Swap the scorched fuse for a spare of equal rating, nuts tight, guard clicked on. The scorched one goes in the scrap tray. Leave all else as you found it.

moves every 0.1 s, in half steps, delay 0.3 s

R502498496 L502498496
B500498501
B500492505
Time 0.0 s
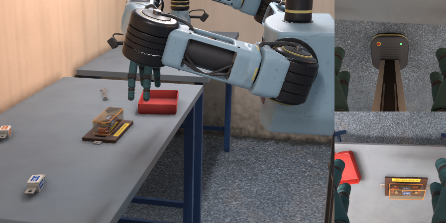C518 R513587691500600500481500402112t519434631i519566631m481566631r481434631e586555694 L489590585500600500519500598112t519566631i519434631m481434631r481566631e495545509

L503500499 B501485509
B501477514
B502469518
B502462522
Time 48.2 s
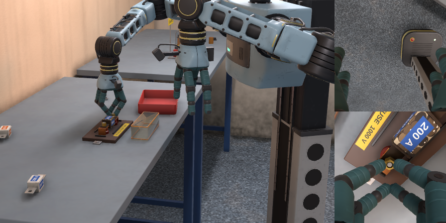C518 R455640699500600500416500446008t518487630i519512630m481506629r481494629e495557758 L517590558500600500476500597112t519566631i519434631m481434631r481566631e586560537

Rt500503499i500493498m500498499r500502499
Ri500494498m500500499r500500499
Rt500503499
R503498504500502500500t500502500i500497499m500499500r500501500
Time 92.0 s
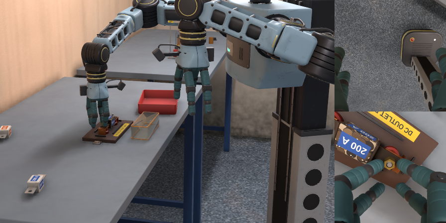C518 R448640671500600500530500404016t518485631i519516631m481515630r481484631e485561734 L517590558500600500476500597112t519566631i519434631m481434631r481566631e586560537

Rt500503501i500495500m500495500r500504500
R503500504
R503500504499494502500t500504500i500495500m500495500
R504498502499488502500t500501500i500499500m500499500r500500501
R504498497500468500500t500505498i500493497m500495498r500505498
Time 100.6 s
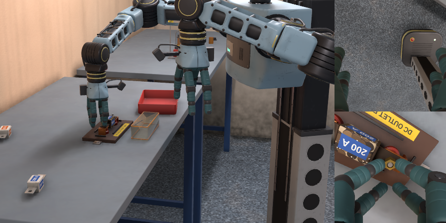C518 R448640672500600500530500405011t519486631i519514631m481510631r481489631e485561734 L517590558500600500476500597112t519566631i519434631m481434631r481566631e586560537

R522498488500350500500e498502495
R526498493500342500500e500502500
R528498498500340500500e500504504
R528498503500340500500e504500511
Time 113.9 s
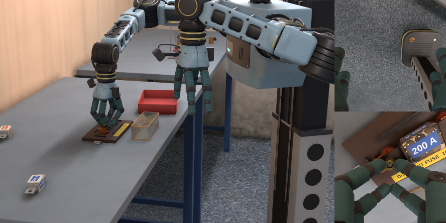C518 R455640670500600500574500567011t519486631i519513631m481507628r481493629e486562737 L517590558500600500476500597112t519566631i519434631m481434631r481566631e586560537

R477500502499658502500e496498485
R478500509500660500500t500501500e499498493
R479500514500660500500m500504501r500496501e498500495
R482498518500660500500t500500501i500501500m500505502r500494502e499496497
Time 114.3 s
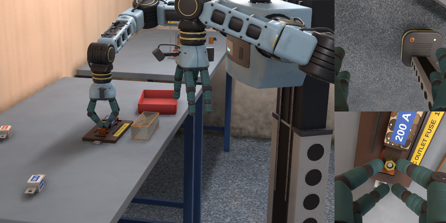C518 R452640668500600500600500496015t519484630i519515630m481509628r481491628e485562734 L517590558500600500476500597112t519566631i519434631m481434631r481566631e586560537

R487498521500652500500m500506502e502494505
R492498516500610500500t500499500
R497498510500562500500t500499500r500498501
Rm500502501r500498501
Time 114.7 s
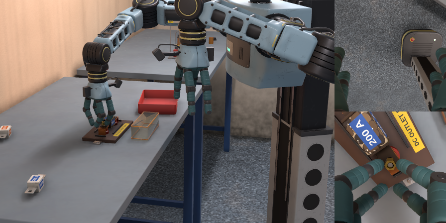C518 R448640670500600500560500420015t519485631i519516631m481512629r481487630e485561733 L517590558500600500476500597112t519566631i519434631m481434631r481566631e586560537

hold
hold
hold
Rt500504500i500496500m500496500r500505500
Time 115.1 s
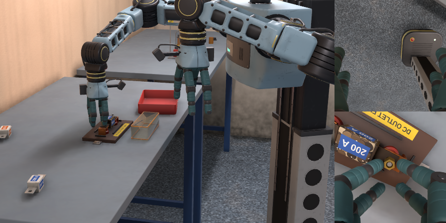C518 R448640672500600500526500404016t519484631i519516631m481516630r481485631e485561734 L517590558500600500476500597112t519566631i519434631m481434631r481566631e586560537

R503500504499498502500
R501500503499492502500t500505500m500495500r500505500
R502500501499480502500t500501500m500498500r500501500
R504498496500452500500t500504498i500494498m500495498r500505498
R507500490500422500500t500507496i500488495m500490495r500511495
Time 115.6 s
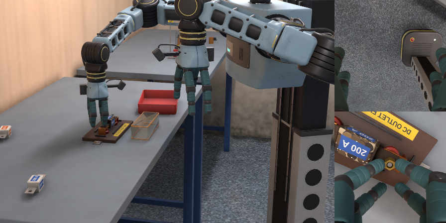C518 R448640672500600500526500404011t519486631i519513631m481513631r481488631e485561734 L517590558500600500476500597112t519566631i519434631m481434631r481566631e586560537

R513500488500390500500t500510496i500484493m500486494r500514493e496506489
R518498487500366500500t500509496e499500493
R522498488500350500500i500484493r500510495e498502495
R524498492500342500500e500504500
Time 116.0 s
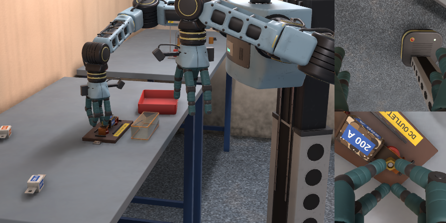C518 R448640671500600500553500415009t519488630i519513631m481507629r481494629e485561734 L517590558500600500476500597112t519566631i519434631m481434631r481566631e586560537

R526498497500340500500t500509496e502500505
R527498505500340500500e502502510
R527498509500340500500e504502515
R524498514500348500500e504500518
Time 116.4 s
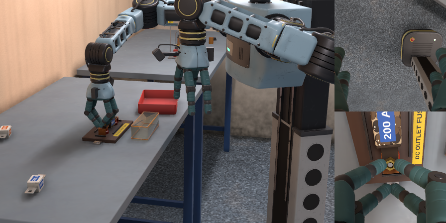C518 R451640669500600500598500481008t519488630i519512630m481506629r481495628e485562734 L517590558500600500476500597112t519566631i519434631m481434631r481566631e586560537

R516498513500390500500
R509498509500438500500
hold
hold
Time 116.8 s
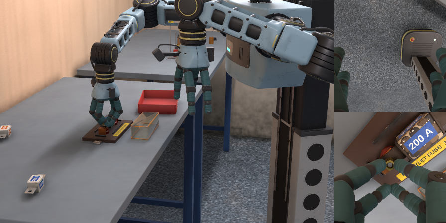C518 R455640669500600500578500563008t519488630i519512630m481506629r481495628e486562736 L517590558500600500476500597112t519566631i519434631m481434631r481566631e586560537

hold
hold
R504498502499502502500t500505498i500492497m500495498r500505498
R502498501499510502500t500501500i500501500m500501500r500501500
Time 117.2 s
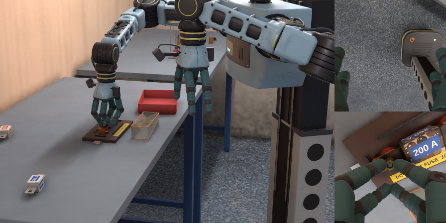C518 R456640670500600500566500576008t519488630i519512630m481506629r481495628e486562737 L517590558500600500476500597112t519566631i519434631m481434631r481566631e586560537

R496498498500544500500t500498500i500502500m500502500r500498500
R491498495500582500500t500497500i500503500m500503500r500497500
R486500493500618500500e496502482
R481500493500640500500i500501500e497496480
R477498497500652500500e497494483
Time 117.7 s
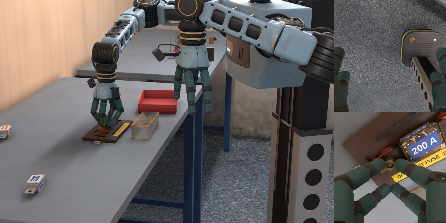C518 R455640670500600500574500567012t519486631i519514631m481508629r481493629e486562737 L517590558500600500476500597112t519566631i519434631m481434631r481566631e586560537

R477498502500658500500e496500485
R478498509500660500500t500501500m500502500r500498500e500500496
R480498512499660502500m500504501r500495501e499500497
R484500519499660502500t500500501i500501500m500505501r500494501e501496503
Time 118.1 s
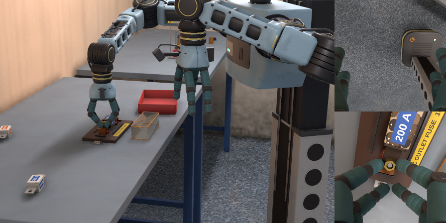C518 R452640669500600500600500496015t519484631i519515631m481510629r481491629e485561734 L517590558500600500476500597112t519566631i519434631m481434631r481566631e586560537

R486498520499652502500m500505502r500495502e503496508
R492498516500610500500t500499500m500503501e501498503
R497498510500562500500m500502501r500498501
R500500504500526500500
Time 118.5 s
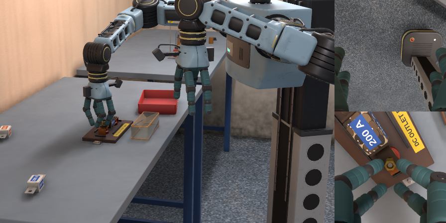C518 R449640670500600500560500420015t519484631i519515631m481513630r481487630e485561734 L517590558500600500476500597112t519566631i519434631m481434631r481566631e586560537

R501500503r500499500
hold
hold
hold
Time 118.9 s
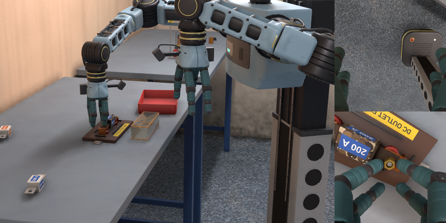C518 R448640672500600500526500404016t519484631i519516631m481516631r481485631e485561734 L517590558500600500476500597112t519566631i519434631m481434631r481566631e586560537

R503500504t500504500i500496500m500496500r500505500
R503500504498498499500
R503500504498490499500t500504500m500496500
R503498499500480500500t500499500i500501500m500499500r500501500
R504498496500452500500t500503499i500494498m500495498r500505498
R507498490500422500500t500507497i500488495m500489495r500511495
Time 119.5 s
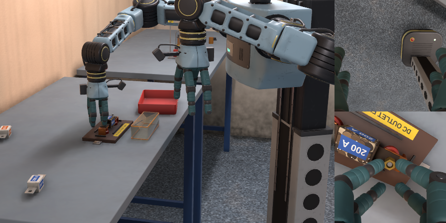C518 R448640672500600500526500403011t519486631i519514631m481513631r481487631e485561735 L517590558500600500476500597112t519566631i519434631m481434631r481566631e586560537

R513498488500390500500t500510495i500484493m500486493r500514493e499500493
R518498487500366500500t500509496m500489495e499498493
R522498488500350500500t500509497i500484494r500510496e500496496
R524498492500342500500t500509497r500509496e500502500
